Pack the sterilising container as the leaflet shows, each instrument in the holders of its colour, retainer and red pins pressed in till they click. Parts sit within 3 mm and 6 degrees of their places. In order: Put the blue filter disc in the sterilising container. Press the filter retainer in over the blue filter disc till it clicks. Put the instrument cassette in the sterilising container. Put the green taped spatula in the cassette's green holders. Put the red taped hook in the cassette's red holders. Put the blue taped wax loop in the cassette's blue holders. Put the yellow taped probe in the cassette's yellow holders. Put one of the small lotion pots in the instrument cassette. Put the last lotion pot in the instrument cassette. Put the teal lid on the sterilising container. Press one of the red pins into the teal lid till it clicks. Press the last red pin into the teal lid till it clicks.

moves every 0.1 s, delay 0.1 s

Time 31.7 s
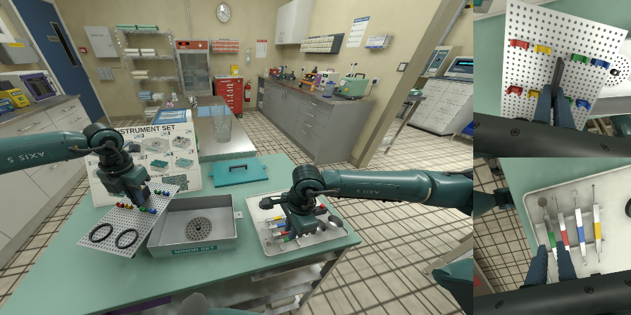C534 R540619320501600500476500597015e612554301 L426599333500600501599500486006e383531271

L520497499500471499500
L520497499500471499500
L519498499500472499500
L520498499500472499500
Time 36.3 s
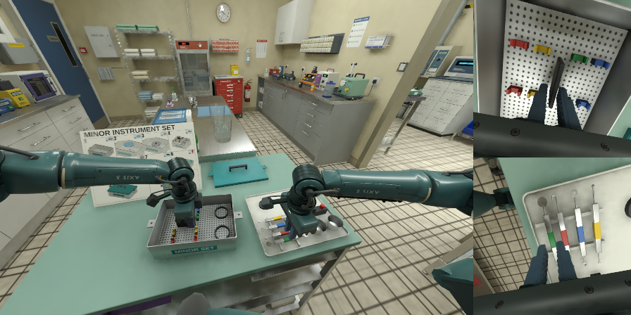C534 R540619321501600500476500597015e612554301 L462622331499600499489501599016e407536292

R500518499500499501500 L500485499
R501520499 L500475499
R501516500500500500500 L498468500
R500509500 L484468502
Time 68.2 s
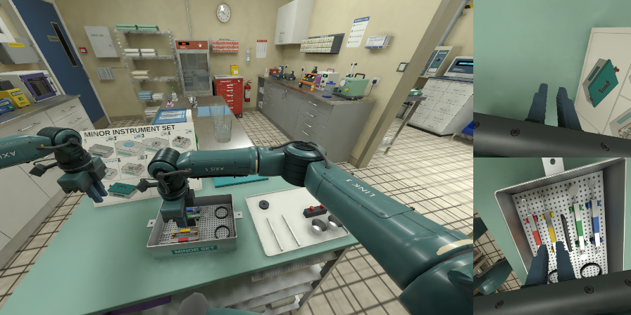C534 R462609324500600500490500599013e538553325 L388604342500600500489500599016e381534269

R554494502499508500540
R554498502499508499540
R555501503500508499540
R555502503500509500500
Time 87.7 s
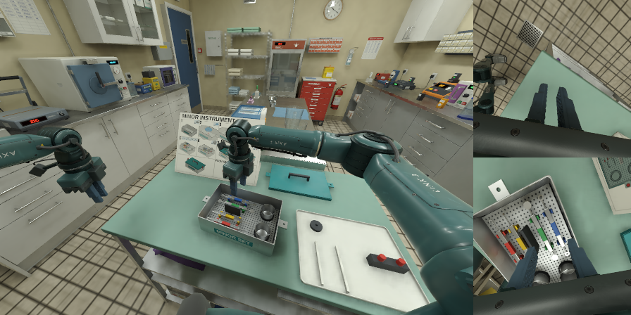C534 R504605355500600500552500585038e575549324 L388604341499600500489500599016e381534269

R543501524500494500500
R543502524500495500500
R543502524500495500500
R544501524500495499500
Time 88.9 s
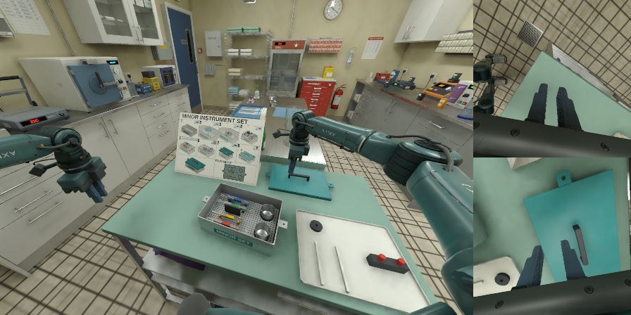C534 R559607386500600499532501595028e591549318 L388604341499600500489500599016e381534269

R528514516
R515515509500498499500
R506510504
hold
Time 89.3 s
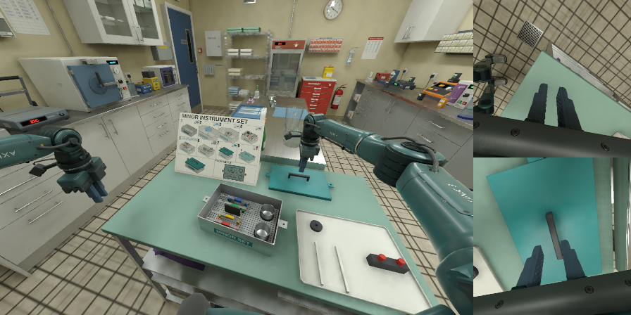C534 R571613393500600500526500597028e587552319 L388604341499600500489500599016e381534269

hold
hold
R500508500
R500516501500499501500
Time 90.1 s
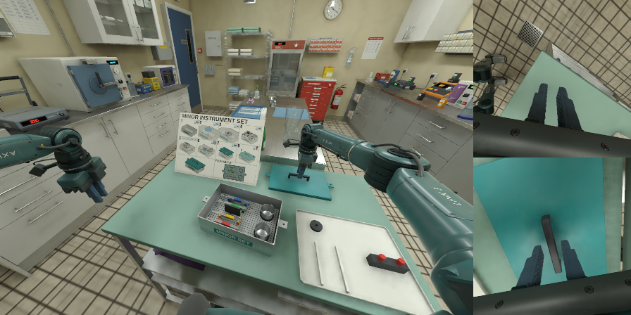C534 R571623393499600500525500597028e584557320 L388604341499600500489500599016e381534269

R501507500
hold
hold
R500500500501500500472
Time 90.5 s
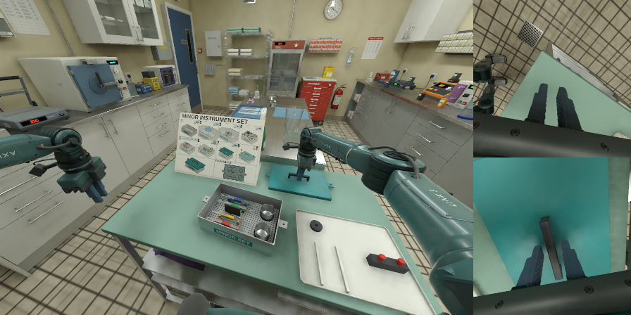C534 R572625393499600500525500597028e584557320 L388604341499600500489500599016e381534269

hold
R500500500
hold
hold
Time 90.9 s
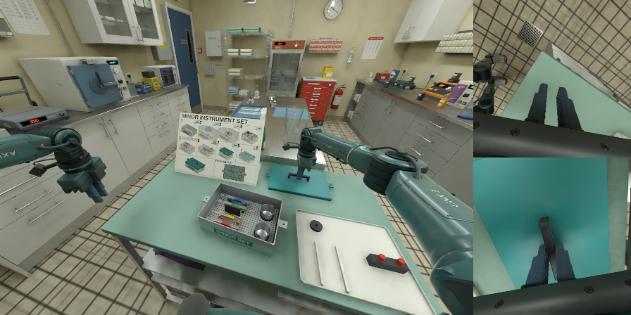C534 R572625393499600501525499597012e585557320 L388604341499600500489500599016e381534269

hold
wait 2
R500487500
R499473499
R498459495500501500500
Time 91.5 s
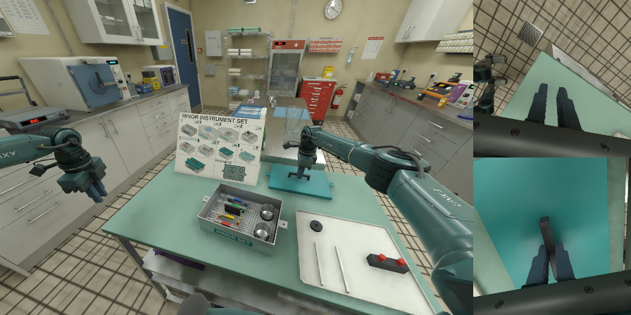C534 R571620393500600501525499597011e586555319 L388604341499600500489500599016e381534269

R495451488499502500500
R492452478
R488459468500501500500
R486471459500502500500
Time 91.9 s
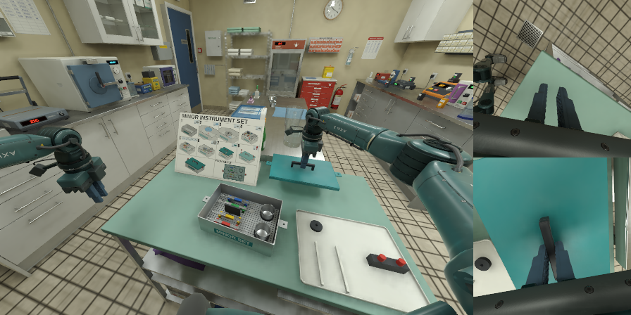C534 R569603386500600500527500596011e594548316 L388604341500600500489500599016e381534269

R483482454e530491479
R481491451499501500500
R478497450499502500500
R472500453
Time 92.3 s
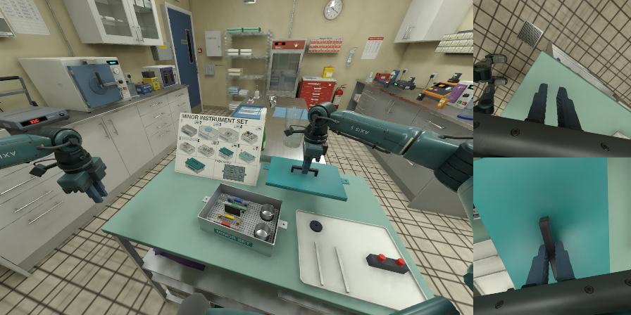C534 R562596366501600501529499596011e606545307 L388604341500600500489500599016e381534269

R466500457499501501500
R460500464499501501500
R455501470499502500500
R450501477
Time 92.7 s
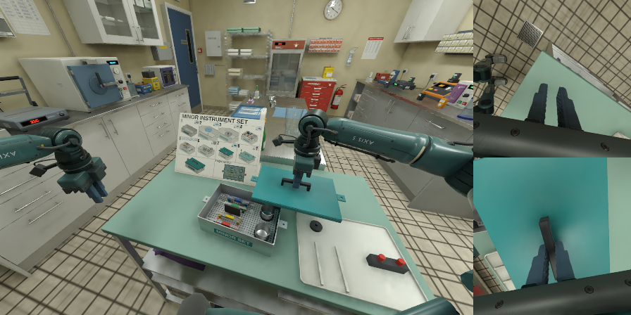C534 R546596349500600500532500595011e609545305 L388604341499600500489500599016e381534269

R447500485500501500500e470498525
R446501491500501501500e464497526
R446502493500501501500
R447505494500502500500
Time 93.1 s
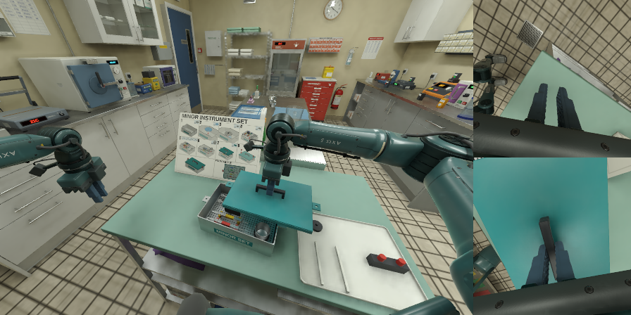C534 R521597342500600500534500594011e592545317 L388604341499600500489500599016e381534269

R450509495
R464513497
R480516499500501501500
R492511499
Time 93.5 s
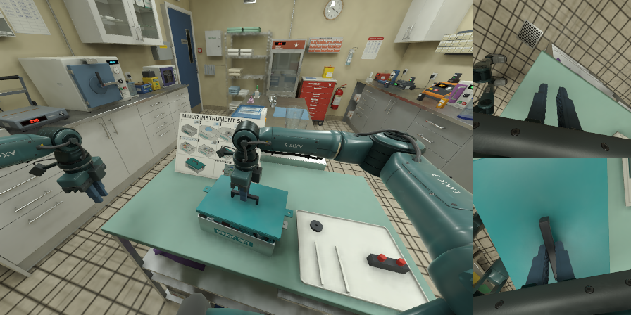C534 R505603340501600499536500593011e578548323 L388604341499600500489500599016e381534269

hold
hold
hold
R503500498504499501500
R504501495508499502500
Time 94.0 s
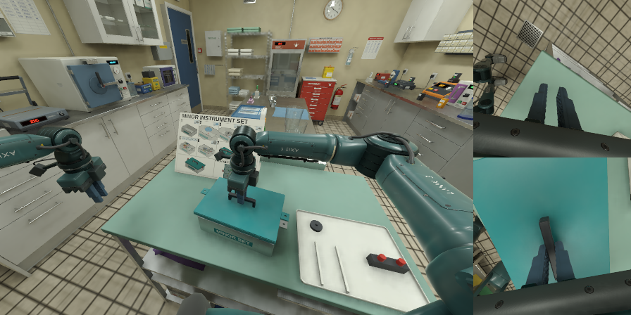C534 R504604340500600500536500593011e578549323 L388604341499600500489500599016e381534269

R503504495
R501506498
R500505501
R499501503
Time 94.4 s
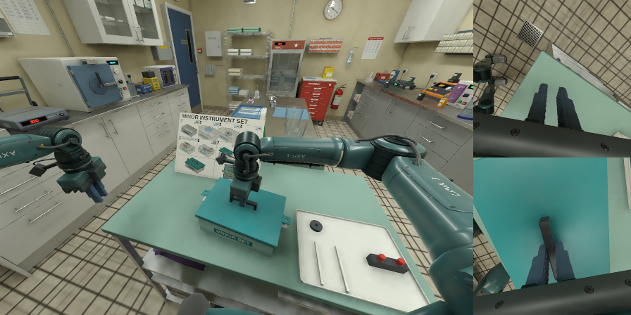C534 R505606339498600507536495593011e580549322 L388604341499600500489500599016e381534269

R498499504
R498498505
R499499504
R500501503500499499500
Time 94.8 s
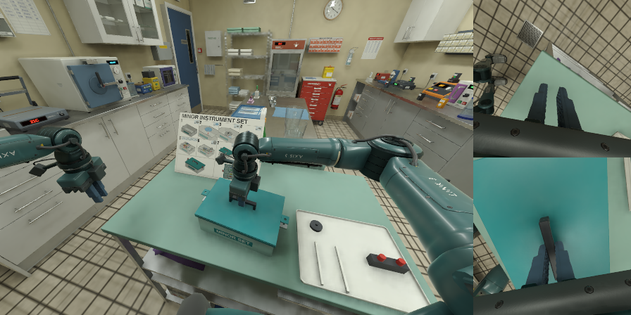C534 R504606340498600506536495593011e579550323 L388604341499600500489500599016e381534269

R500503502498500499500
R500505502497500499500
R500508501498500499500
R501510500499500500500
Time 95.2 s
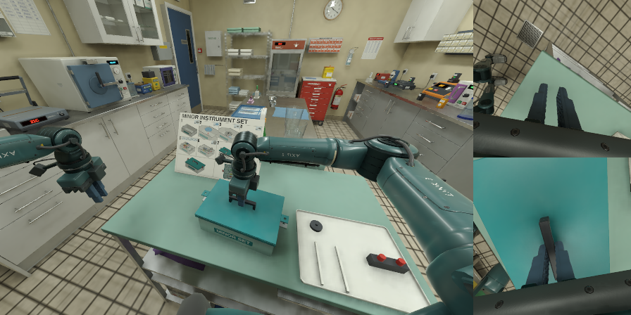C534 R504607340500600501535499593011e578551323 L388604342499600500489500599016e381534269

R501512500
R501513499
hold
hold
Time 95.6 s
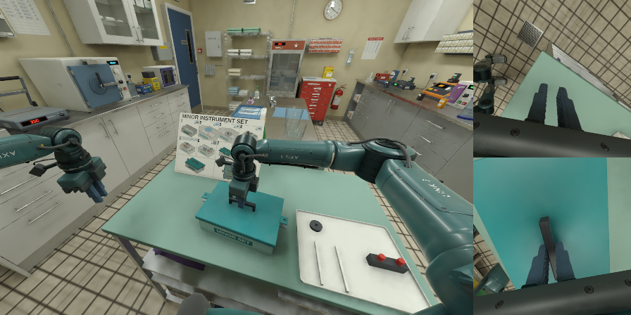C534 R504609341499600501535499594011e578552323 L388604342499600500489500599016e381534269

R501506499
R501502499
R501501499
hold
hold
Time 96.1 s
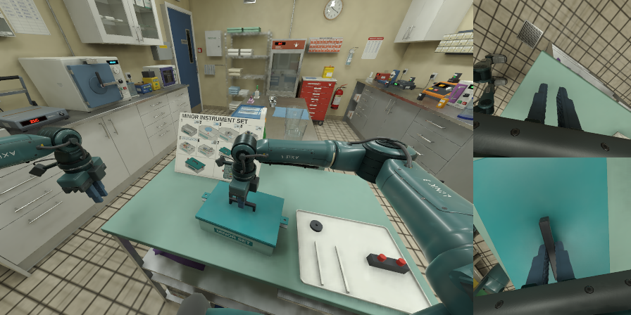C534 R504609340499600501535499593011e578551323 L388604341499600500489500599016e381534269

hold
R500499500
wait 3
R500500500500500500513
hold
hold
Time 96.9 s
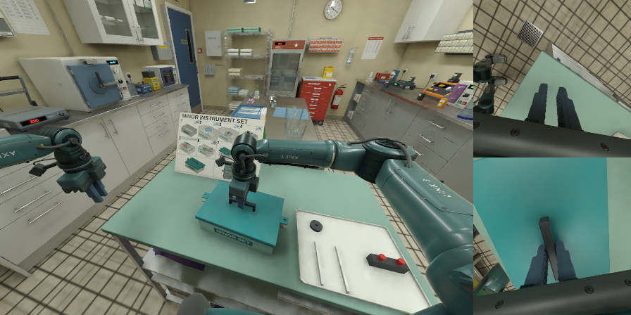C534 R504609340499600501535499594018e578551323 L388604341499600500489500599016e381534269

hold
hold
hold
R501486499
R504474498
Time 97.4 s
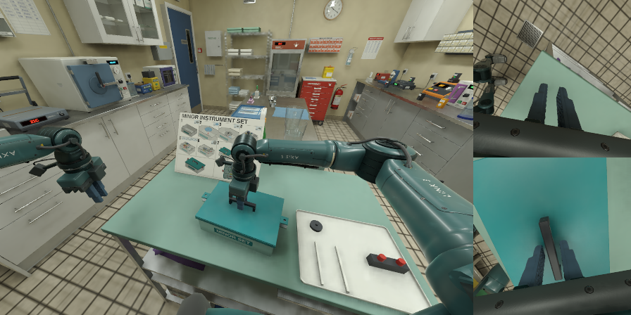C534 R504609340500600501535499594024e578551323 L388604341499600500489500599016e381534269

R518474493
R535482487
R545491484500501499500
R547498482
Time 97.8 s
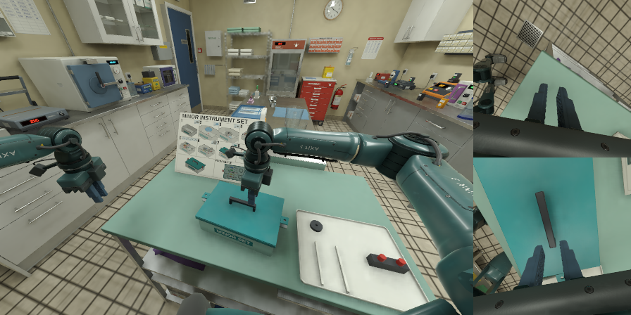C534 R515599336500600501536499593024e586547320 L388604341500600500489500599016e381534269

R547502482499501500500
R548504482
R548505482
R548505482499501499500
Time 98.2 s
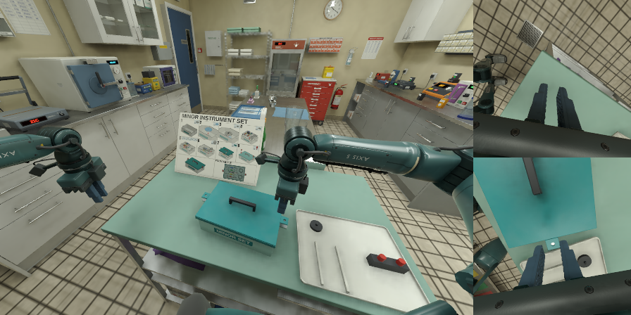C534 R536600329499600501537499593024e606547308 L388604341500600500489500599016e381534269

R548505483
R547506483
R547506482
R547506482500501500500
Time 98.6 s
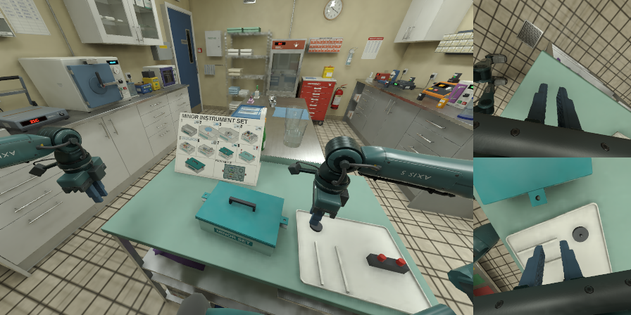C534 R557602321500600500538500593024e622547288 L388604341500600500489500599016e381534269

R548506482
R548507482500501499500
R547508483e511495447
R547510483499501499500e505495450
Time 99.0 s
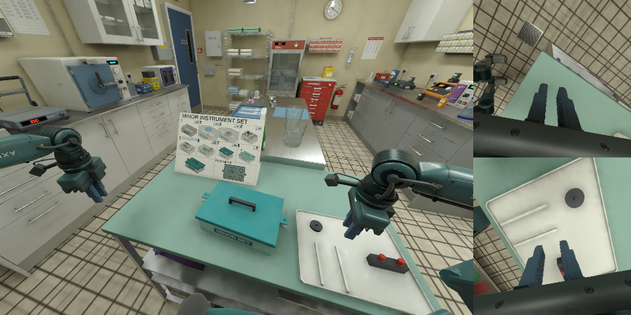C534 R578605313500600501539499592024e631544264 L388604341500600500489500599016e381534269

R546512483e502495452
R543514483
R531516488
R519516493
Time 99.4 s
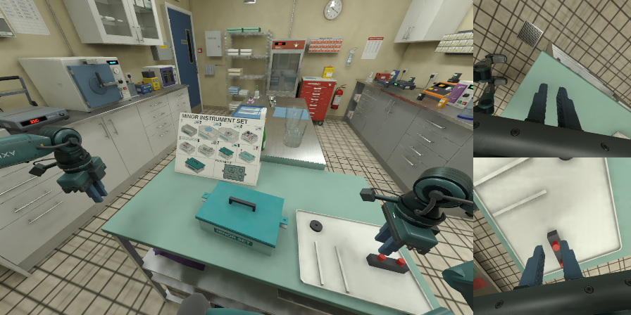C534 R597610306500600500540500592024e632542243 L388604342500600500489500599016e381534269

R508510498
R502503500
R500500500500501500500
hold
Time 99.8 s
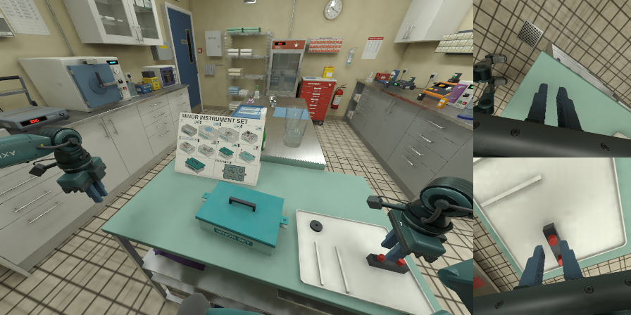C534 R600614305500600500540500592024e632541239 L388604341499600500489500599016e381534269

R500501500
R500510501
R500518501
R500520500
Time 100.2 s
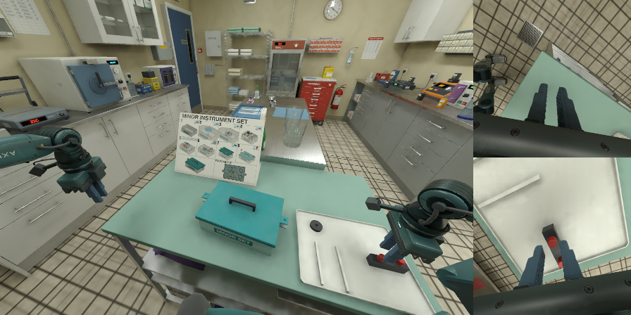C534 R600618305500600500540500591024e632540241 L388604341499600500489500599016e381534269

R500517500
R500510500
hold
hold
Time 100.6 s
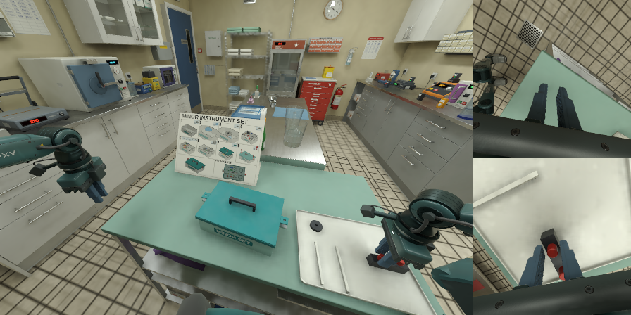C534 R600623305500600500540500591024e632540243 L388604341499600500489500599016e381534269

R500499500500500500476
hold
hold
hold
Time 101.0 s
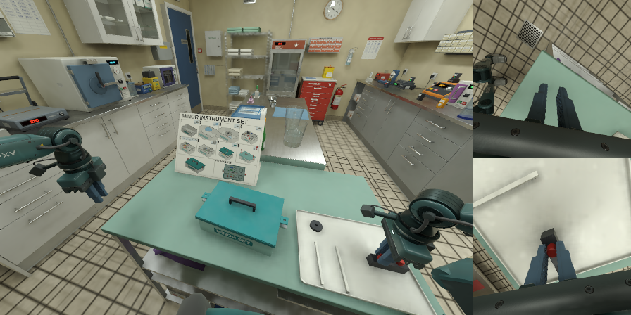C534 R600623305500600500540500591013e632540243 L388604341499600500489500599016e381534269

hold
hold
R500493500
R500486500e500503492
R500483500
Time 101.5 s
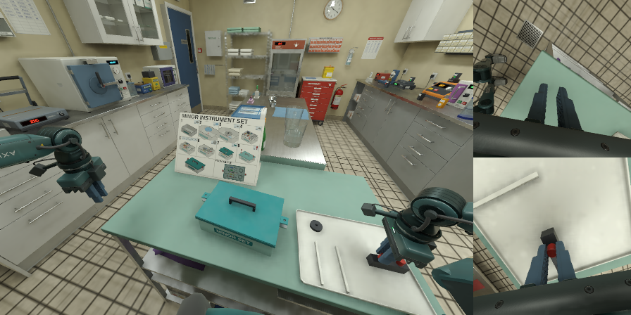C534 R600620305500600500540500591013e632540242 L388604341499600500489500599016e381534269

R498482500
R488479504
R476476509
R464478513500500501500
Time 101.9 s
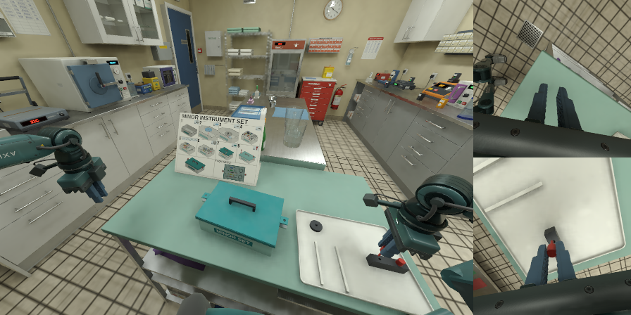C534 R596612306500600500540500591013e632541241 L388604342499600500489500599016e381534269

R456482516
R452485518
R451487518
R451488518
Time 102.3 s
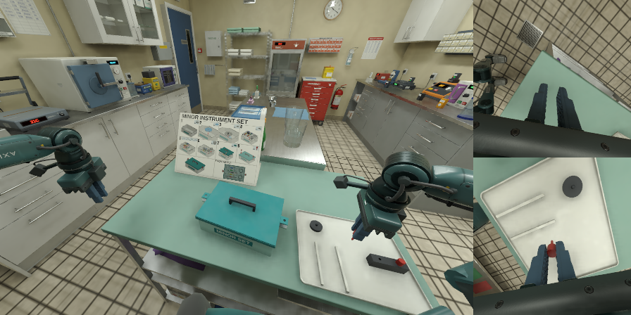C534 R577604313500600500540500591013e632544258 L388604341499600500489500599016e381534269

R451489518
R451491518
R451492518
R451494517e469500551
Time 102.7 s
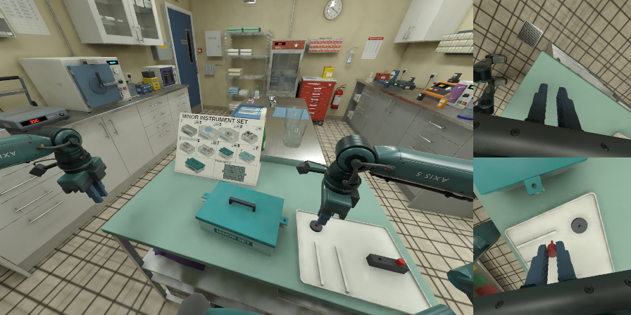C534 R553599322500600500540500591013e621547290 L388604341499600500489500599016e381534269

R453498516e467499545
R466507512e475503530
R480513507e486504516
R492509503e494504506
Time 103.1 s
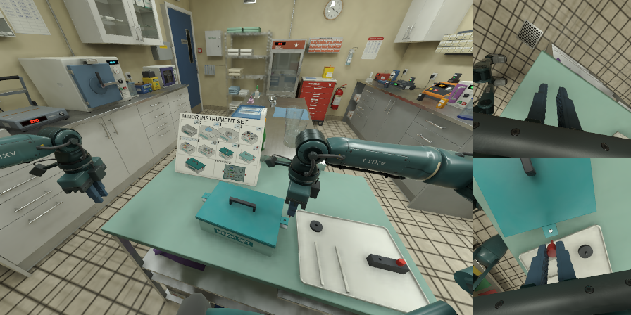C534 R538601327500600500540500591013e610547304 L388604341499600500489500599016e381534269

R498503501e499503501
Re500499500
R500500500
hold
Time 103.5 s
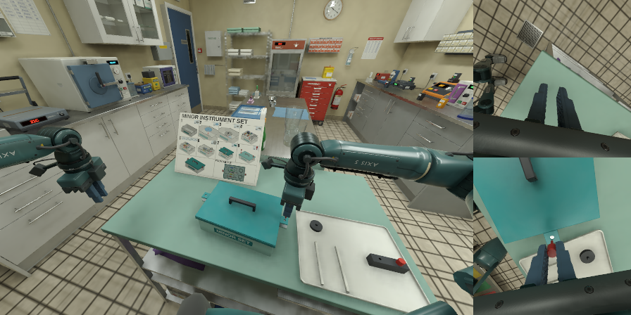C534 R537601327500600500540500591013e609547305 L388604341499600500489500599016e381534269

hold
R500502500
R499505501
R499508501
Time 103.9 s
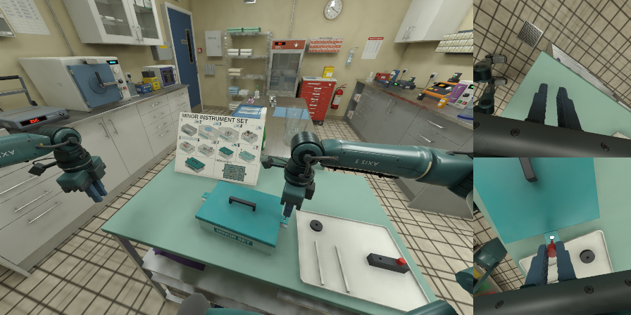C534 R537602327500600500540500591013e609547305 L388604342499600500489500599016e381534269

R500510500
R501511500
R501511500
R500511500
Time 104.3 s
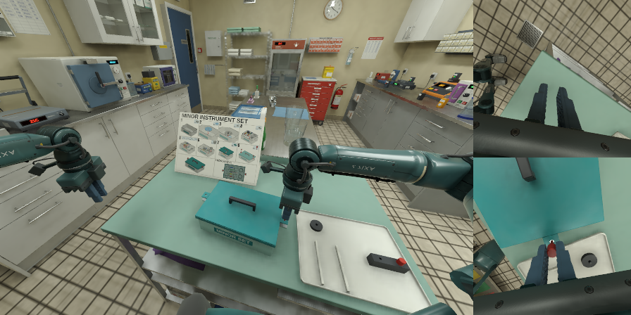C534 R537607327500600500540500591013e609549305 L388604342499600500489500599016e381534269

R500512500
R500513501
R500514501
R500516501
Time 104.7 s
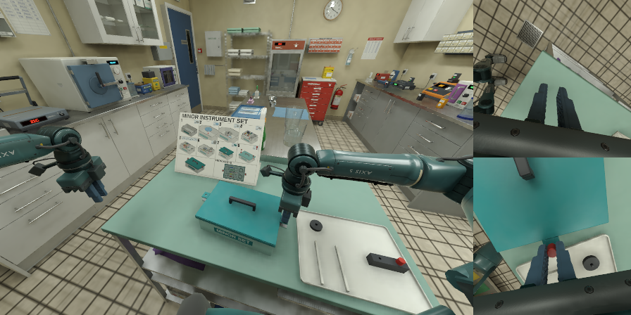C534 R537610328500600500540500591013e609550305 L388604342499600500489500599016e381534269

R500515501
hold
R500512501
R500507501
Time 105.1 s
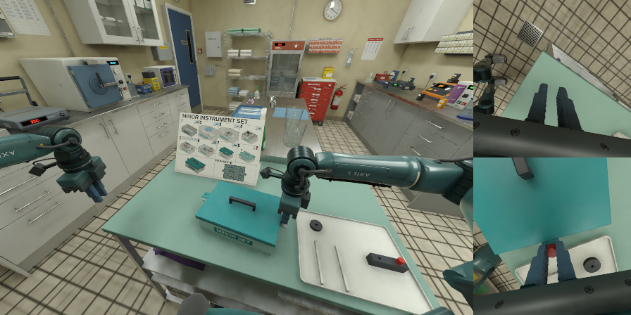C533 R537611328500600500540500591013e609551306 L388604342499600500489500599016e381534269

R500502501
R500501501
hold
hold
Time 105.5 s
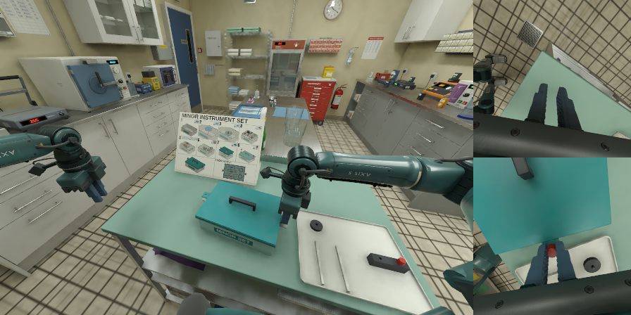C534 R537610327500600500540500592013e609551305 L388603342499600500489500599016e381534269

hold
R500500500
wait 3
R500500500500500500511
hold
hold
